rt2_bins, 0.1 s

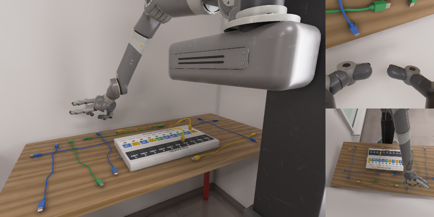R 835 217 126, 69 31 -65, 3 89 45, 22, tips 0 -24 158, 30 125 157, 0 22 160, -30 125 157. Base. Camera -217 405 404, 83 -50 -23, -52 -85 -1

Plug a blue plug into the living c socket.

0 133 126 117 112 132 144 217 128 128 128 128 128 128 128 128 128 128 128 128 128 128 128
